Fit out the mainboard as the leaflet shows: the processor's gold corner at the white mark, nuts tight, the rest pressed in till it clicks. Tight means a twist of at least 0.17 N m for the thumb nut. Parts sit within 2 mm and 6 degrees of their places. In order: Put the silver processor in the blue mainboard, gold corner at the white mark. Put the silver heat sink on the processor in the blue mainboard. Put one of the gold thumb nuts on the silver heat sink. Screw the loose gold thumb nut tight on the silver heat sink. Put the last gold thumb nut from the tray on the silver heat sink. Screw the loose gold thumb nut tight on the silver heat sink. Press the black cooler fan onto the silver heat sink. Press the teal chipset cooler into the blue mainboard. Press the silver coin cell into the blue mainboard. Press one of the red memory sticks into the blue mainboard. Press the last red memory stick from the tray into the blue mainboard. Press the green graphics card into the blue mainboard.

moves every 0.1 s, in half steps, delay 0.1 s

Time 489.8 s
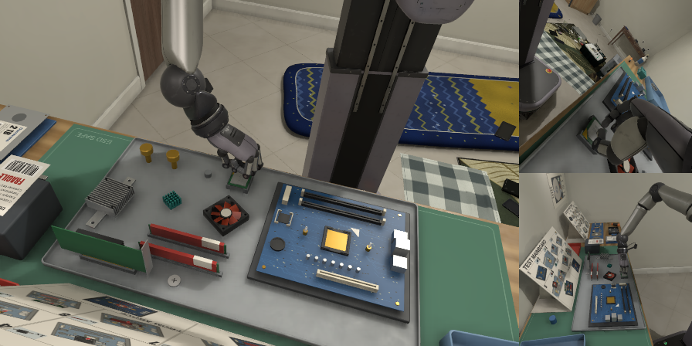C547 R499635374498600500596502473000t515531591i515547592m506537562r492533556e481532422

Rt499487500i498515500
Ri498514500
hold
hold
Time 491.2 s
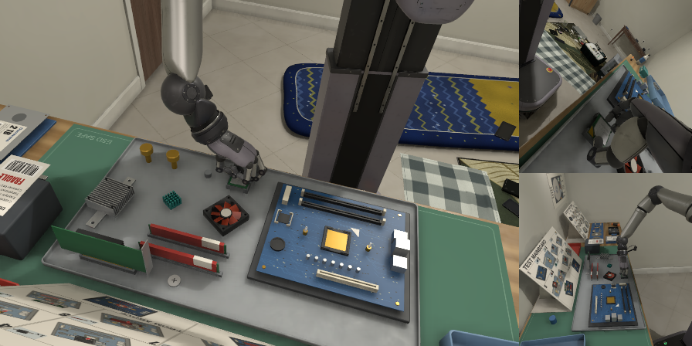C547 R499639374498600500596502473018t514518591i514561592m506537562r492533556e481535421

hold
hold
Rt501505500i501496500
Ri501495500
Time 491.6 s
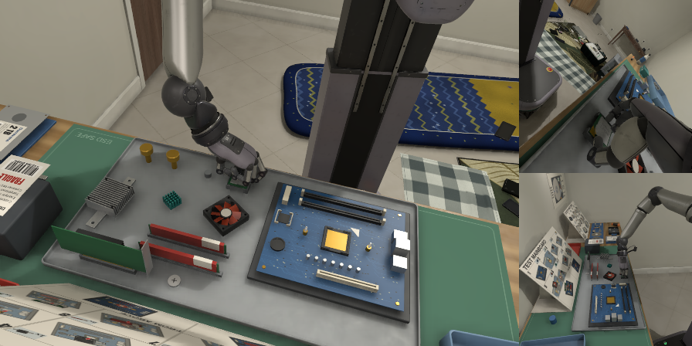C547 R499640374498600500596502474018t514519591i514560592m506537562r492533556e480536421

Ri500497500
Rt500500499
Rt500503498i501496498m500500499r500500498
Ri501496498m500500498
Rt500504498i501495498m500500497r500500497
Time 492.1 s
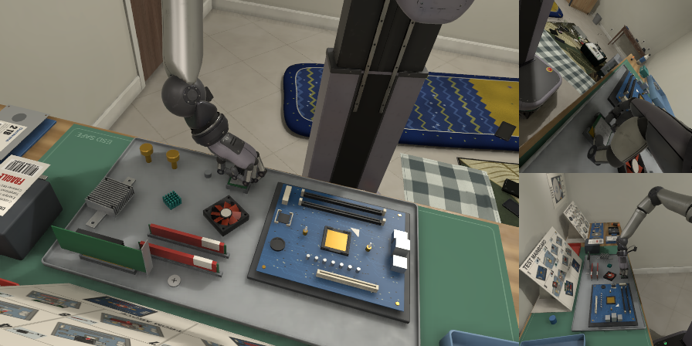C547 R499639374498600500596501473015t514520591i514558591m506537561r492534555e480536421

Rt500505499
Ri501494498m500500497r500500498
Rt500506498r500500498
hold
R500498500t500507498i501492498m500500498r500501498
R502496501
R502492501t500509497i501491497m500500498r500501498
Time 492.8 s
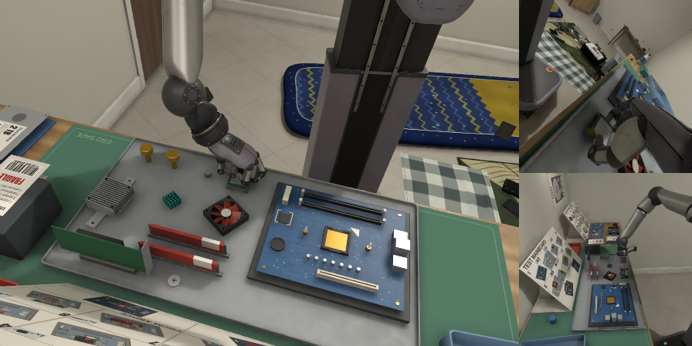C547 R499639374498600500596502473015t514520591i514558592m506537556r492534550e480536421

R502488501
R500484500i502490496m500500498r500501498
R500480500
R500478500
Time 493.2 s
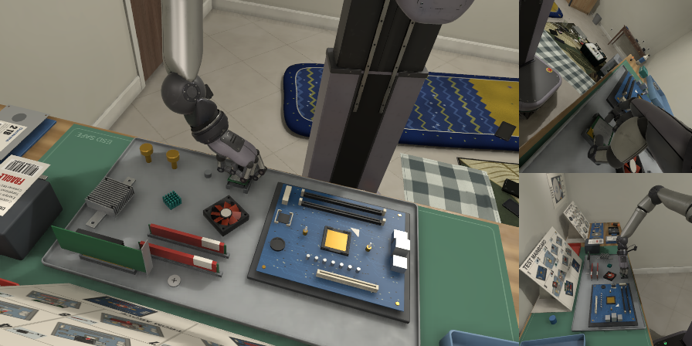C547 R499638374498600500596501473015t514521591i514558592m506537554r492535548e481535421

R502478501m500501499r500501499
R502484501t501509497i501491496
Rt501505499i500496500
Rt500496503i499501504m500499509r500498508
